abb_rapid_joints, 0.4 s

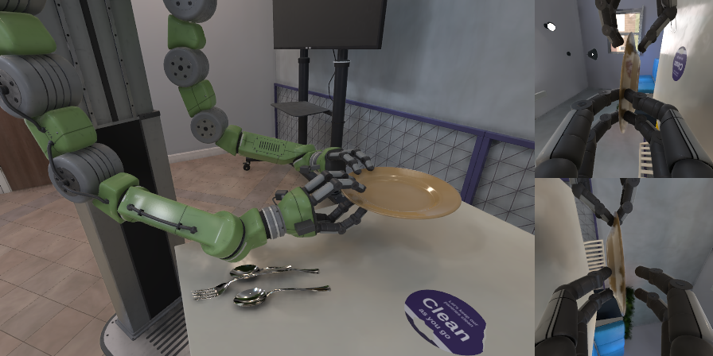R joints -19 7 -2 73 133 -45 -110, 581 114 159, 61 78 16, -10 -12 99, 32, tips 19 -24 146, 18 24 146, -18 24 146, -18 -25 147. L joints 32 -12 15 73 131 -76 -90, 552 238 154, 87 -46 19, 17 -9 -98, 0, tips 19 6 145, 18 -7 147, -18 -8 147, -18 6 146. Torso joints 710. Camera 742 -358 428, -56 71 -43, 80 60 -4
T_ROB_R: MoveAbsJ [-18.6,7.4,-2.2,73.5,132.5,-45.4,-109.9], vmax, fine, tool0;
T_ROB_R: g_MoveTo 31.8;
T_ROB_R: Set_thumb [18.5,-24.1,146.4];
T_ROB_R: Set_index [18.4,23.7,146.2];
T_ROB_R: Set_middle [-18.4,23.5,146.2];
T_ROB_R: Set_ring [-18.4,-24.6,146.6];
T_ROB_L: MoveAbsJ [31.6,-12.1,14.9,73.4,130.9,-75.6,-90.3], vmax, fine, tool0;
T_ROB_L: g_MoveTo 0.0;
T_ROB_L: Set_thumb [18.5,6.1,145.3];
T_ROB_L: Set_index [18.4,-7.2,146.5];
T_ROB_L: Set_middle [-18.4,-7.8,146.6];
T_ROB_L: Set_ring [-18.4,6.4,145.9];
Set_torso [709.9];

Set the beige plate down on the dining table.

T_ROB_R: MoveAbsJ [-16.3,2.8,-1.1,78.3,129.8,-47.0,-105.9], vmax, fine, tool0;
T_ROB_R: g_MoveTo 31.6;
T_ROB_R: Set_thumb [18.5,-24.2,146.7];
T_ROB_R: Set_index [18.4,23.9,146.2];
T_ROB_R: Set_middle [-18.4,23.7,146.4];
T_ROB_R: Set_ring [-18.4,-24.3,146.7];
T_ROB_L: MoveAbsJ [31.5,-11.9,14.7,73.2,131.8,-75.9,-90.8], vmax, fine, tool0;
T_ROB_L: Set_thumb [18.5,-17.9,130.3];
T_ROB_L: Set_index [18.4,30.8,117.5];
T_ROB_L: Set_middle [-18.4,30.6,118.3];
T_ROB_L: Set_ring [-18.4,-29.8,119.8];
